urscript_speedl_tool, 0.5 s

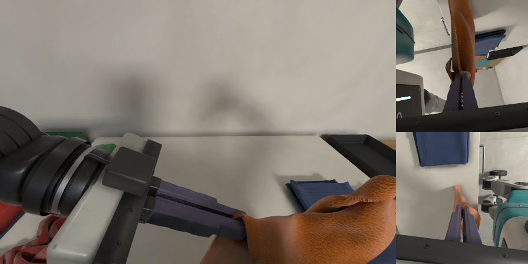R 230 136 107, -13 98 16, -17 14 -97, 5. L 47 202 109, 88 47 1, 0 -4 100, 3. Base. Head 0 32. Camera 1306, 0 52 85, 100 0 0

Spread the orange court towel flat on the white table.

speedl(in_tool([0.001, -0.028, 0.052, -0.01, -0.01, -0.11]), a=5) # right
rq_move(243) # right
speedl(in_tool([0.046, 0.036, 0.020, -0.01, 0.02, -0.29]), a=5) # left
rq_move(247) # left
set_base([0.000, 0.000, 0.000])
set_head([0.00, 0.00])
